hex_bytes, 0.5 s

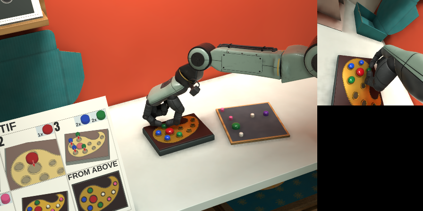R -43 869 1327, 0 100 0, -98 -1 19, 3, tips 22 40 129, 25 69 131, 8 54 77, -13 51 69. Camera 899, -3 51 86, 100 7 0

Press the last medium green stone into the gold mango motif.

80A7F38C8800800800FFF8068517D08087BF7D0800800800800800800
